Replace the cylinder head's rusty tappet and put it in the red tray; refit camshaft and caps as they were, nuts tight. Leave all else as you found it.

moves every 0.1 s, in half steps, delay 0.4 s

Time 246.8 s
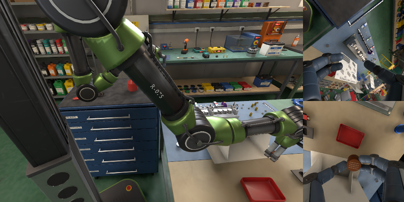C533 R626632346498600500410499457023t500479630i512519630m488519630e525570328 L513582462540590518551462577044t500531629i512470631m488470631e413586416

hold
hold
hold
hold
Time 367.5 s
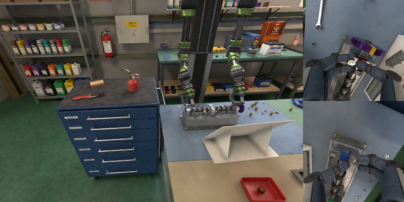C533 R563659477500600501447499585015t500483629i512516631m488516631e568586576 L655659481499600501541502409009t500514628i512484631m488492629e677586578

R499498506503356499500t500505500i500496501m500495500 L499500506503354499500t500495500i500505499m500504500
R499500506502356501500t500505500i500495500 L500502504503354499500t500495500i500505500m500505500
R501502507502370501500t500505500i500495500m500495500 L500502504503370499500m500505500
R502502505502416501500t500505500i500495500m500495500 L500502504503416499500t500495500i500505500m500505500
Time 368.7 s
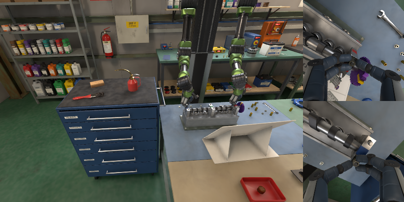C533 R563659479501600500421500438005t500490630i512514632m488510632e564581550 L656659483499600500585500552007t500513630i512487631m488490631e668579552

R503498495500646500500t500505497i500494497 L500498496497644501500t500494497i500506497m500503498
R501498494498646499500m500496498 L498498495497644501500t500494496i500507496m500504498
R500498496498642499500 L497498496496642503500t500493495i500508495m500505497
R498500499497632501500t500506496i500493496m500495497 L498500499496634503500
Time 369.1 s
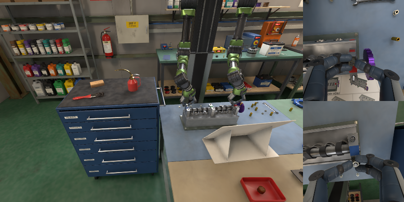C533 R563659478500600500400500508003t500491629i512512631m488510631e564584560 L656660482499600501598501478003t500510628i512488631m488491630e670583562

R497500501497622501500 L499500502496622503500t500492496i500508496
R499500502496590500500 L499500502495590502500m500505498
R499498502496552500500t500507495i500492496m500495497 L501498503495550502500
hold
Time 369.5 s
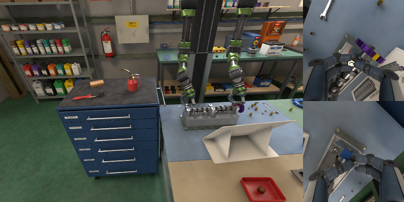C533 R563660477500600501440499580002t500491629i512512631m488509630e567586572 L655660482500600502547502412002t500509628i512488631m488492629e675585574

Rt500508495 L502500501499504502500
Rt500505497i500493497m500497498
hold
hold
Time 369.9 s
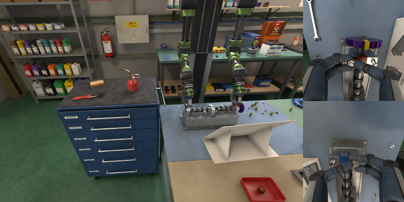C533 R563660477500600500483500599002t500491629i512512631m488508630e569586578 L655660481500600500501500400002t500509628i512488631m488492629e678586580

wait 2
R500498504
hold
Rt500506497
Rt500507496i500493496m500496498
Rt500508495i500492496
Rt500509494i500492495m500495497
R501498503t500506496i500495497m500497498 Lt500493495i500508496
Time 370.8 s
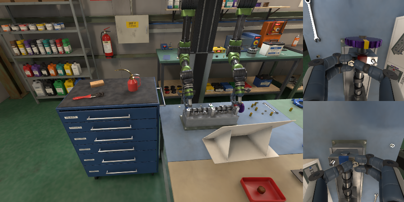C533 R562660477500600499486501599002t500491629i512511631m488508630e569586579 L655660481500600500499500400002t500508628i512488631m488492630e678586581

R502498501500496500500t500501499i500499499m500499499 L503498499500494500500t500498497i500504497m500501498
R503496499500482500500t500499500i500501500m500501500 L504498497502480501500t500505500i500499499m500495500
R504494502500450500500t500497500i500503500m500503500 L504496500502448501500t500508501i500496500m500493501
R503494504500418500500t500496500i500504500m500504500 L504496502501416503500t500509502i500496500m500492501
R502494505500392500500t500494500i500505500m500506500 L503496506500388500500t500505502i500496500m500493502
R503494506500374500500i500505499m500506500 L502496505500370500500t500502501m500496501
R503496506500362500500i500501499 L503496504501358498500i500499500m500499500
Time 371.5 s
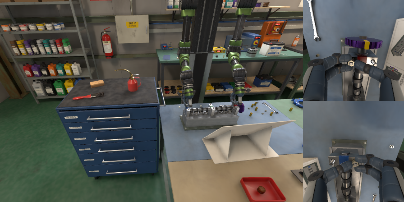C533 R563660477500600500480500598004t500490629i512512631m488509630e569586579 L655660481500600501505501400005t500511628i512487630m488490629e678586580

R502496505501356498500m500502501 L503496504501354498500m500501500
R500498504501356498500i500499500 L503498504501352498500i500501500
R500498504501356498500 L502498505501352498500t500499500
R502500505503356499500t500505500i500495500m500495500 L501502507503352499500t500495500i500505500m500505500
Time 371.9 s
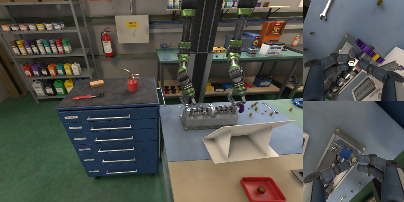C533 R563659478499600500425499567015t500484629i512517631m488515630e568586574 L656659482499600501565501424017t500517630i512483631m488483631e675586575

R501502507502356501500 L501502507503354499500t500495500i500505500m500505500
R501502507502388501500i500495500m500495500 L501502507504386500500t500495500i500505500m500505500
Rt500505500i500499500m500495500 Li500505500m500505500
R502498505504480500500t500505500i500501500m500495500 L500500504504478500500t500500499i500499500m500505500
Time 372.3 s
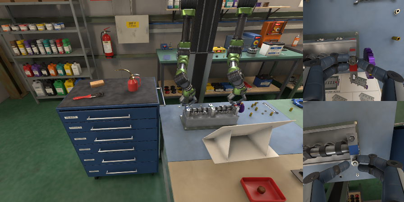C533 R563659478500600499401499487016t500483629i512516630m488516631e565584561 L656659482499600499600501501016t500516630i512484631m488484631e670583563

R502498505502502501500m500499500 L500500504502502501500m500505500
R503498504502536501500t500501498i500496498m500498498 L503498504500536500500t500500499m500505499
R504498502499580502500t500503497i500493497m500496497 L504498502499582502500t500495498i500504499m500502499
R504496500500618500500t500506495i500490496m500493496 L504498500499620502500t500493496i500506497m500503497
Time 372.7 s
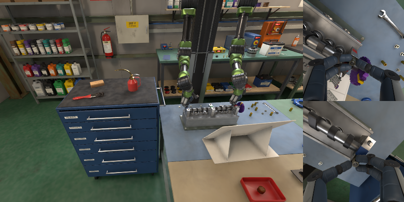C533 R563660478500600499425500434006t500489629i512514631m488511631e564581550 L656660483500600500582500557007t500513630i512488631m488490631e668579552

R504496500500638500500t500507495m500493496 L503496499500638500500t500491495i500508497m500504497
R504494497500644500500t500507495 L502496496498644499500t500491495i500508496m500504497
R502496496498646499500t500508495i500492496m500494497 L502496496498644499500i500509496
R500496496498644499500 L500498496497646501500t500492495m500504497
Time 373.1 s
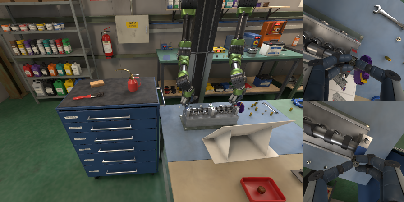C533 R563660478500600500410499456003t500491628i512513631m488510630e564582552 L656660482499600500594501533004t500512629i512488631m488494630e668580554

R500496496496644498500 L499498497497644501500t500492495
R497496496496638498500 L499498497495638502500
R497496496496628500500 L499498497495626502500
R499496497496610500500 L499498497495610502500
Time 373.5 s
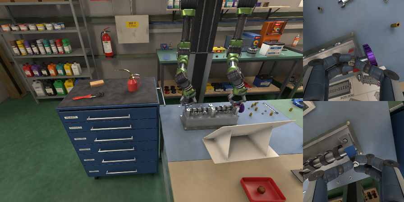C533 R563660477499600501407499538001t500491628i512512631m488507629e566585565 L656660482499600502587502451002t500509628i512488631m488494629e672584567

R499496497496572500500t500504497i500495497m500499499 L502498496495572502500t500496497i500506497m500501499
R500496500496526500500t500497500i500500499m500505501 L504498497497526501500t500503500i500501499m500495501
R501494503497470501500t500492501i500504499m500509501 L504496500499468502500t500507501i500497499m500491501
R503494504499428502500t500492501m500509501 L504496502500426500500t500508502m500490501
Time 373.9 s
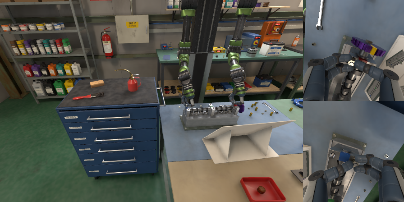C533 R563660477500600501454499589001t500491628i512512631m488507629e568586576 L655660482500600502532502405002t500509628i512488631m488494629e676586577

R503492504500396500500t500493502i500505500m500507501 L504496505499394502500i500497499m500490501
R503494506500376500500t500497500i500502500m500503500 L503494506500372500500m500492501
R503496506500364500500 L502496505500360500500i500499500m500497500
R502498505500358500500t500501500 L503496504501354498500m500501500
